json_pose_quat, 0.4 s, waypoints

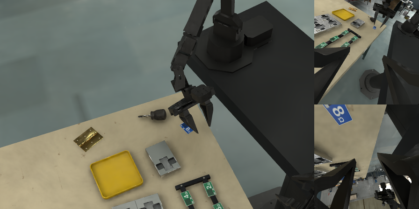R 340 -210 63, -3 66 -75, -100 -3 1, 44. L 316 127 170, 20 -82 -53, -97 -25 2, 66. Camera 876 481 1291, -30 -54 -79, -85 52 -4
{"right": {"position": [0.340, -0.210, 0.063], "rotation": [0.244, -0.670, 0.652, 0.257], "gripper": 0.044}, "left": {"position": [0.316, 0.127, 0.170], "rotation": [0.305, 0.695, -0.531, 0.377], "gripper": 0.066}}

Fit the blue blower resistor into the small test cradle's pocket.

{"right": {"position": [0.348, -0.241, 0.074], "rotation": [0.247, -0.671, 0.650, 0.258]}, "left": {"position": [0.316, 0.127, 0.169], "rotation": [0.303, 0.695, -0.532, 0.377]}}
